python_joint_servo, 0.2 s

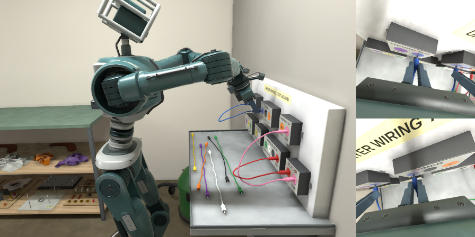R joints 102 11 -101 86 -106 65 -95, 562 47 234, 51 17 -85, -1 -98 -20, 11. L joints 110 48 -111 105 -101 55 -115, 561 185 234, 51 -16 -84, 0 -98 19, 11. Torso joints 470. Base. Camera 263 -964 507, -4 96 -29, 100 3 -4
right.servo_j([1.781, 0.187, -1.763, 1.498, -1.853, 1.143, -1.658])
right.gripper.move(0.011)
left.servo_j([1.916, 0.832, -1.942, 1.824, -1.768, 0.967, -2.002])
left.gripper.move(0.011)
torso.move(0.470)
base.move(0.000, 0.000, 0.000)

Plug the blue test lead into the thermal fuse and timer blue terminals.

right.servo_j([1.773, 0.173, -1.763, 1.448, -1.850, 1.132, -1.694])
right.gripper.move(0.000)
left.servo_j([1.901, 0.813, -1.936, 1.778, -1.761, 0.953, -2.028])
left.gripper.move(0.000)
